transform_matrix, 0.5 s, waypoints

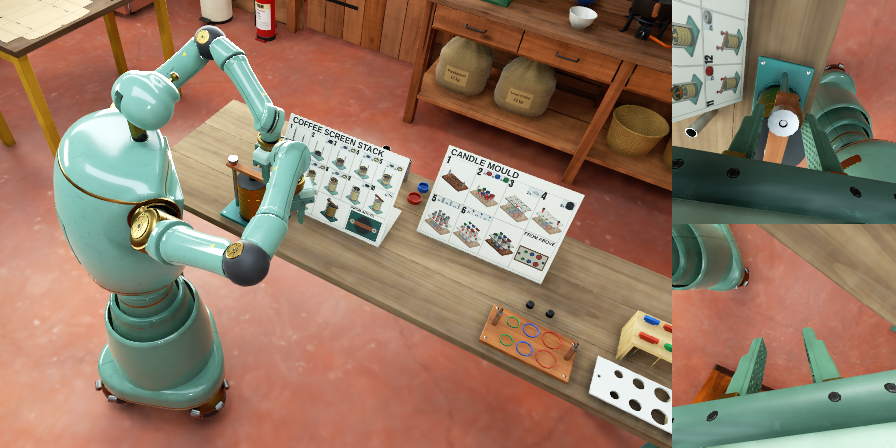R 411 -254 289, 0 0 -100, 100 -9 0, 40. L 436 -3 215, 2 0 -100, -79 -62 -1, 40. Base. Camera 120 -1131 1290, 29 61 -74, 93 -37 7
right matrix: 0.094 0.996 0.002 0.411 0.996 -0.094 -0.003 -0.254 -0.003 0.002 -1.000 0.289; gripper: 0.040
left matrix: 0.618 -0.786 0.016 0.436 -0.786 -0.618 0.003 -0.003 0.008 -0.014 -1.000 0.215; gripper: 0.040
base: 0.000 0.000 0.000

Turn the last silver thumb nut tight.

right matrix: 0.094 0.996 0.002 0.412 0.996 -0.094 -0.003 -0.253 -0.003 0.003 -1.000 0.289
left matrix: 0.976 0.217 0.013 0.436 0.217 -0.976 0.005 -0.003 0.014 -0.002 -1.000 0.217
